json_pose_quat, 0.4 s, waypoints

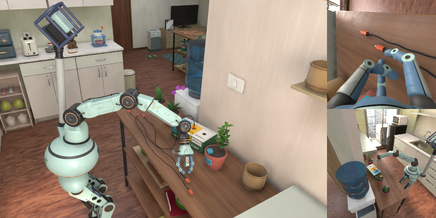R 441 -555 44, -24 -57 -79, 26 74 -62, 26, tips 0 28 103, 16 8 146, -15 9 147. Base. Camera -181 -1401 1017, 42 77 -48, 88 -48 1
{"arm": {"position": [0.441, -0.555, 0.044], "rotation": [0.071, -0.162, -0.931, 0.320], "gripper": 0.026, "thumb": [0.000, 0.028, 0.103], "index": [0.016, 0.008, 0.146], "middle": [-0.015, 0.009, 0.147]}, "base": [0.000, 0.000, 0.000]}

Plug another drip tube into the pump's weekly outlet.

{"arm": {"position": [0.432, -0.570, 0.014], "rotation": [0.088, -0.153, -0.932, 0.315], "thumb": [0.000, 0.028, 0.102], "middle": [-0.015, 0.009, 0.148]}}
